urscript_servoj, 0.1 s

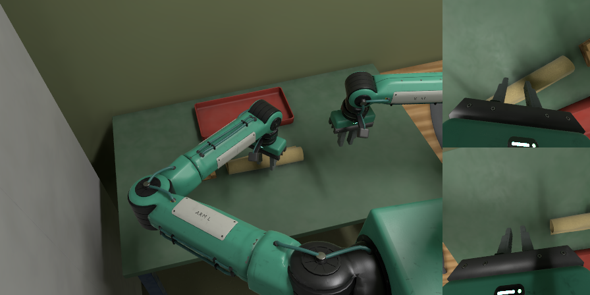R joints 84 19 -91 97 -96 87 -105, 552 -4 103, -1 1 -100, -5 100 1, 19. L joints 70 48 -82 105 78 -86 14, 556 232 48, -2 -4 -100, 67 74 -4, 36. Torso joints 672. Base. Camera -129 402 1050, 61 -3 -79, -14 -99 -7
servoj([1.4678, 0.3378, -1.5944, 1.6940, -1.6705, 1.5182, -1.8328]) # right
rq_move(212) # right
servoj([1.2284, 0.8422, -1.4230, 1.8369, 1.3606, -1.5059, 0.2455]) # left
rq_move(172) # left
set_torso([0.672])
set_base([0.000, 0.000, 0.0000])

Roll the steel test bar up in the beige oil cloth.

servoj([1.4670, 0.3366, -1.5946, 1.6897, -1.6701, 1.5177, -1.8358]) # right
servoj([1.2148, 0.8368, -1.4278, 1.8231, 1.3485, -1.4915, 0.2384]) # left
set_base([0.000, 0.000, 0.0003])
